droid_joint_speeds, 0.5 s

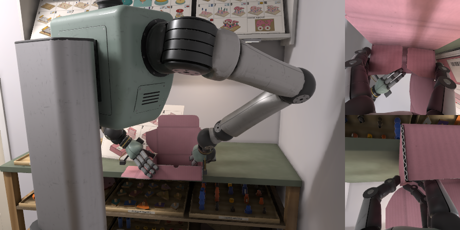R joints 74 28 -124 107 1 -41 3, 527 28 56, 57 47 -67, -64 77 0, 17, tips 0 -11 141, 23 12 148, 0 23 147, -23 6 147. L joints 53 74 -112 117 5 -3 -39, 409 197 41, 43 -63 -64, 82 57 -1, 126, tips 0 79 142, 23 -72 147, 0 -75 146, -23 -75 146. Torso joints 860. Base. Camera -431 -592 508, 76 62 -21, 63 -78 -2

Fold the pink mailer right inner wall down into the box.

[0.00, 0.00, 0.00, 0.00, 0.00, 0.00, 0.00, 0.84, 0.000, -0.033, 0.015, 0.000, 0.023, 0.006, 0.000, 0.005, 0.000, 0.000, 0.034, 0.013, 0.00, 0.00, 0.00, 0.00, 0.00, 0.00, 0.00, 0.04, 0.000, 0.000, 0.000, 0.000, 0.003, 0.001, 0.000, 0.002, 0.002, 0.000, 0.000, 0.000, 0.000, 0.000, 0.000, 0.000]
